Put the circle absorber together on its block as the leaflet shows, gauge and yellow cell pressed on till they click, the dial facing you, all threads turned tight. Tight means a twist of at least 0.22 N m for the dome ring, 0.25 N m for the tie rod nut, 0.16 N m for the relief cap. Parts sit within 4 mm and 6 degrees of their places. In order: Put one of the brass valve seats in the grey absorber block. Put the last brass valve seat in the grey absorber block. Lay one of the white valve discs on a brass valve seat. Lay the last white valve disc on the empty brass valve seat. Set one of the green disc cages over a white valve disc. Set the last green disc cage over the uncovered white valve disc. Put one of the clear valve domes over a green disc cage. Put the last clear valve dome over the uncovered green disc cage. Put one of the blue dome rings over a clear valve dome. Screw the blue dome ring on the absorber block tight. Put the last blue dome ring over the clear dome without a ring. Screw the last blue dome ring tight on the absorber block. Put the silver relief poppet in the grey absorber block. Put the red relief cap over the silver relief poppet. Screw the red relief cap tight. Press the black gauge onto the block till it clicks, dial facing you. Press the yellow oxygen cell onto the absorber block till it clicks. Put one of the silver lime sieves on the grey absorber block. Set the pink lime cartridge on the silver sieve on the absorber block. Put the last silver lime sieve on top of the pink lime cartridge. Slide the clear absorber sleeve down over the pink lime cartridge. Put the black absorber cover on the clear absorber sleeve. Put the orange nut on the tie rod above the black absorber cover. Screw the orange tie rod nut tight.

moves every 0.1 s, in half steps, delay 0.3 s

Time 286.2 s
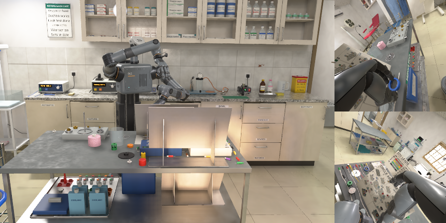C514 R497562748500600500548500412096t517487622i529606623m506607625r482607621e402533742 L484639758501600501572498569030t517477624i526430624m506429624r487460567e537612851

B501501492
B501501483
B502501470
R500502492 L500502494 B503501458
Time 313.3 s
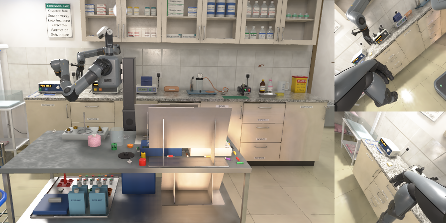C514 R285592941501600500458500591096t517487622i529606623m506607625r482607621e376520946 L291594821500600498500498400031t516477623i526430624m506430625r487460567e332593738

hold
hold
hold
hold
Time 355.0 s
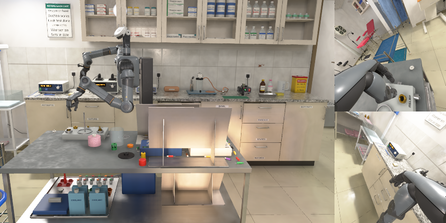C514 R302593927501600500443500582096t517487622i529606623m506607625r482607621e392520948 L336621739501600499576500565007t517470624i525437625m506456575r487460567e435619758

B479500506
L494502500 B490500502
hold
hold
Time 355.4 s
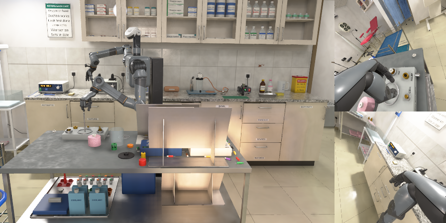C514 R314593925501600500439500579096t517487622i529606623m506607625r482607621e402520950 L357621739500600499573500568007t517470624i525437625m506456575r487460567e452619761

hold
hold
hold
hold
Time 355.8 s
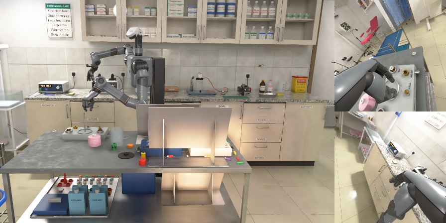C514 R314593925501600500439501580096t517487622i529606623m506607625r482607621e403520950 L357622739501600499573500568007t517470624i525437625m506456575r487460567e452619762

hold
hold
hold
L496502499
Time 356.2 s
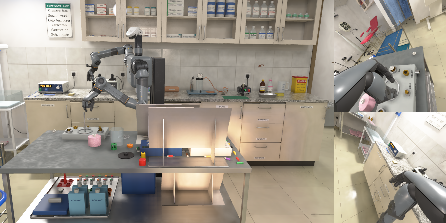C514 R315593925501600500439500579096t517487622i529606623m506607625r482607621e403520950 L358621739501600499573500568007t517470624i525437625m506456575r487460567e452619762

L472514500
L442526501t500501500
L418534499
L408540497i500499500
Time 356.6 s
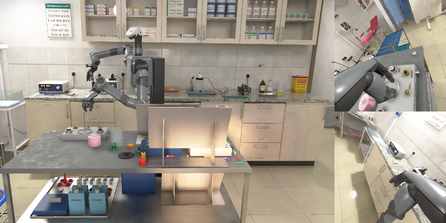C514 R315593925501600500439500579096t517487622i529606623m506607625r482607621e403520950 L356622739501600499573500568007t517470624i525437625m506456575r487460567e450619761

L408542497
L409540499
L409540499
L407540499t500501500
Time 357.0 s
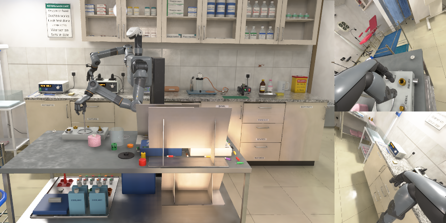C514 R314593925501600500439500579096t517487622i529606623m506607625r482607621e403520950 L338630738502600499573499568008t517471624i525437625m506456575r487460567e436618760

L407540499499502501500e432472482
L407542499t500501500i500499500e434464472
L408544495e429462485
L412542496t500501500i500499500e426460502
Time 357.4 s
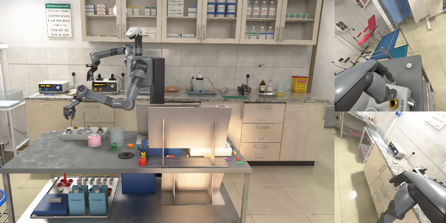C514 R315593925501600500439500579096t517487622i529606623m506607625r482607621e403520950 L318639737502600499573499568008t517471624i525436625m506456575r487460567e421613759

L426538499
L445534501e450466506
L469520500e473480498
Le493494496
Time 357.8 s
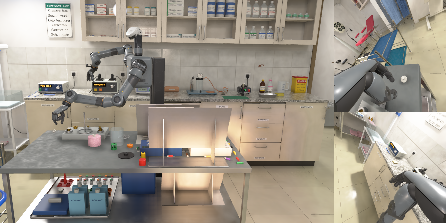C514 R314593925501600500439500579096t517487622i529606623m506607625r482607621e403520950 L298648736502600499573499568010t517472624i525435625m506456575r487460567e404604758

hold
hold
L500516500499500501500
L500530500
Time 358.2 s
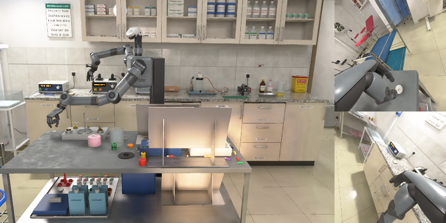C514 R314593925501600500439500579096t517487622i529606623m506607625r482607621e403520950 L293652736501600499573500568010t517473624i525435625m506456575r487460567e401601758

L500530500499500501500
L500526500
L501516499
hold
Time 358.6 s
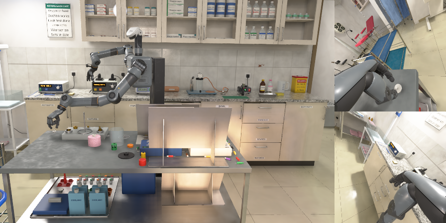C514 R314593925501600500439500579096t517487622i529606623m506607625r482607621e403520950 L293656735501600498573501568010t517473624i525435625m506456575r487460567e401601758

hold
Lt500497500i500503500
Lt500494500i499505500
Li500505500
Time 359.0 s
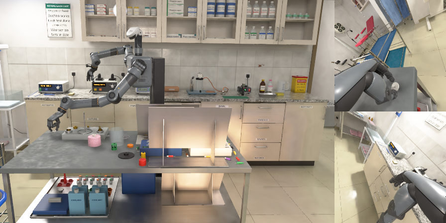C514 R314593925501600500439500579096t517487622i529606623m506607625r482607621e403520950 L293658735500600498573502568010t517473624i525435625m506456575r487460567e401601759

Lt500495500i499506500
Lt500495500i499506500
Lt500495500i499506500
Lt500495500i499506500
Lt501498499i500504498
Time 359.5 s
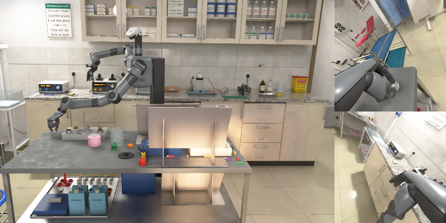C514 R314593925501600500439500579096t517487622i529606623m506607625r482607621e403520950 L293658735500600498573502568001t517466624i525442625m506456575r487460567e401601759

Lt501494498i500507497m500500498r500500498
Lt501493497m500500497r500500497
Lt501491497i499508497
Lm500500497r500500497
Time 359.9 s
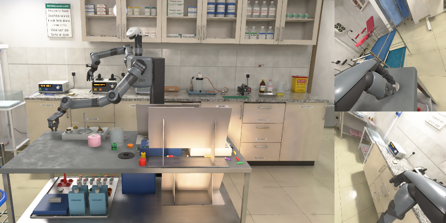C514 R314593925501600500439500579096t517487622i529606623m506607625r482607621e403520950 L293658735500600498573502568000t517465624i524445626m506456575r487460567e401601759

Lt501492498m500500497r500500497
hold
Lm500500497r500500497
L501498501
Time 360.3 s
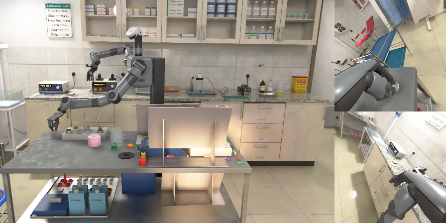C514 R314593925501600500439500579096t517487622i529606623m506607625r482607621e403520950 L293658735500600498573502568000t516464623i524445625m506456571r487460563e401601759

L503486506t502492498m500500497r500499498
L508470514500498500500
L524454530500492500500e523514492
L540448544500490500500m500500499r500499499e534520486
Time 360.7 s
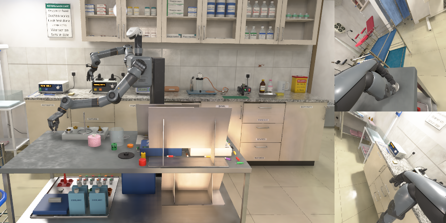C514 R314593925501600500439500579096t517487622i529606623m506607625r482607621e403520950 L293658736500600498573501568000t515464624i524445625m506456568r487460560e401602759

L560448547500490500500e545528492
L574450545501488499500e552532502
L584456532501486499500e558532505
L592464522500486497500e564532505
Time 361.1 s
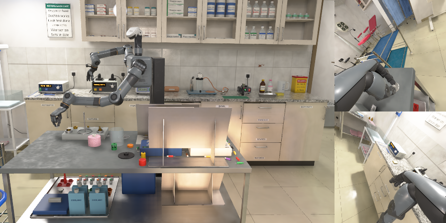C514 R314593925501600500439501579096t517487622i529606623m506607625r482607621e403520950 L299648743499600497569502572000t515464624i524445625m506456566r487458559e409607757

L597472511500488497500e569534514
L600478503500488497500e573530515
L600484494499488499500
L602488487499488499500
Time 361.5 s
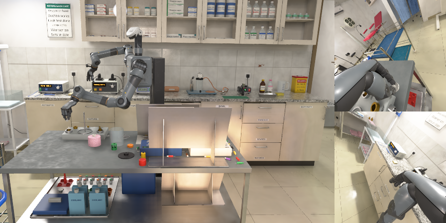C514 R314593925501600500439501579096t517487622i529606623m506607625r482607621e403520950 L318639750499600498562502578000t515464624i524445625m506456565r487458558e424614759

L602494479500486497500
L599496473501486499500
L598500466501488499500
L595504460500488497500e589494494
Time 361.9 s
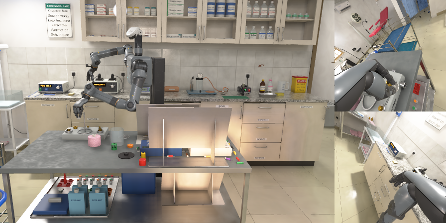C514 R314593925501600500439501579096t517487622i529606623m506607625r482607621e403520950 L341636749499600497555503584000t515464624i524445625m506456565r487458558e442618760

L591506453499486499500e586488494
L587508446499486499500e585484498
L581510437499486499500e579482501
L573512432500486500500e571480501
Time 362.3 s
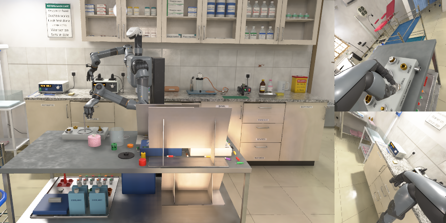C514 R314593925501600500439501579096t517487622i529606623m506607625r482607621e403520950 L362636742500600498547502588000t515464624i524445625m506456565r487458558e462617760

L559514423500486500500e554480498
L546514416499488499500
L526514424499490499500
L511510442500490500500
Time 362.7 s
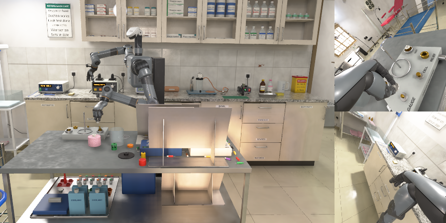C514 R315593925501600500439501579096t517487622i529606623m506607625r482607621e403520950 L379638727500600498537502593000t515464624i524445625m506456565r487458558e477613760

L502504467
Lt502493498i500507498
Lt502495499i500505499m500500501r500500501
Lm500500502r500500502
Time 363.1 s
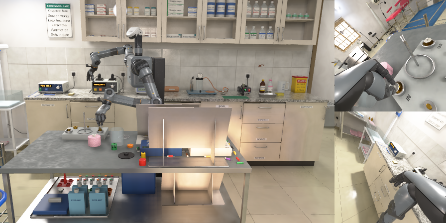C514 R314593925501600500439500579096t517487622i529606623m506607625r482607621e403520950 L384641713500600498530502595000t515464624i524445625m506456565r487458558e478612758

L500502500
L499510499m500500502r500501502
L499516499499500499500
L500518500
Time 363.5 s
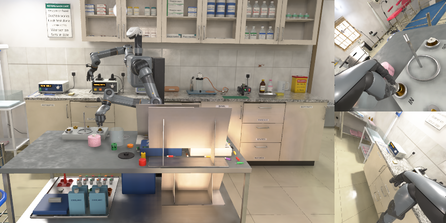C514 R315593925501600500439500579096t517487622i529606623m506607625r482607621e403520950 L384641712500600498530502595000t516464624i524445626m506456567r487458559e478612758

L500518500
hold
hold
L500504500
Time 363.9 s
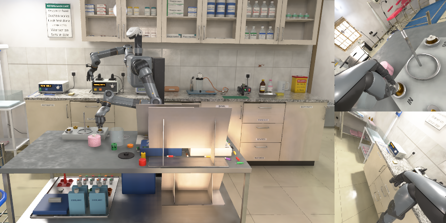C514 R314593925501600500439500579096t517487622i529606623m506607625r482607621e403520950 L384644712501600497530503595000t516464624i524445626m506456568r487459561e478612759

Lt501493498i499506497
Lt501495498i500505498
Lt500498500i500502500
Lt500501500i500500501
Lt500502500i500499500
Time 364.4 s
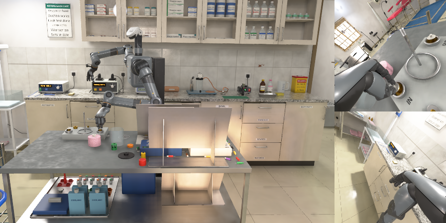C514 R315593925501600500439500579096t517487622i529606623m506607625r482607621e403520950 L384644712500600497530503595000t516464624i524445625m506456568r487459561e478612759

Lt500502500i500497500
Lt500503500i500496500
Lt501506500i501490499m500500501r500500501
Lt502508500i502484499m500500504r500501503
